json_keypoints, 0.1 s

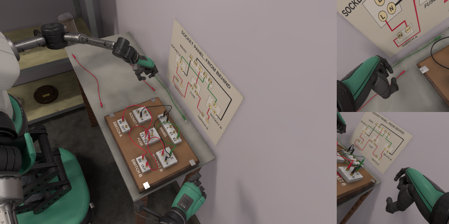R 568 -503 116, 52 24 -82, 74 34 58, 36, tips 15 12 113, 15 82 114, 7 43 74, -10 40 66, -21 39 59. L 665 29 75, 0 -6 -100, -100 1 0, 5, tips 18 -32 106, 18 -62 108, 7 -43 74, -10 -40 66, -22 -39 59. Base. Camera 312 -644 900, 35 46 -82, 87 -48 10
{"right": {"points": [505.3, -532.1, 214.4, 547.1, -512.6, 100.1, 588.8, -493.5, 132.4], "thumb": [14.9, 11.7, 112.6], "index": [14.9, 82.5, 113.8], "middle": [6.6, 43.1, 73.9], "ring": [-9.5, 40.3, 65.6], "little": [-21.3, 39.3, 59.5]}, "left": {"points": [665.3, 36.1, 194.9, 652.4, 28.6, 75.2, 677.4, 28.4, 75.1], "thumb": [17.7, -32.4, 106.4], "index": [17.9, -61.6, 107.7], "middle": [6.6, -43.2, 74.3], "ring": [-10.1, -39.9, 65.9], "little": [-21.5, -39.3, 59.1]}, "base": [0.0, 0.0, 0.000]}

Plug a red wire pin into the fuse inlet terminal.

{"right": {"points": [505.4, -532.1, 214.2, 549.1, -511.7, 101.4, 587.0, -494.3, 130.8], "thumb": [15.9, 16.7, 106.6], "index": [15.9, 77.5, 107.8], "middle": [6.6, 43.2, 74.0], "ring": [-9.6, 40.2, 65.2], "little": [-21.0, 38.9, 59.3]}, "left": {"points": [666.4, 35.5, 191.4, 653.6, 27.9, 71.7, 678.5, 27.9, 71.6], "thumb": [17.0, -32.8, 106.2], "index": [17.9, -61.4, 107.6], "middle": [6.5, -43.5, 73.8], "little": [-20.9, -38.6, 58.5]}, "base": [-0.1, 0.0, 0.000]}
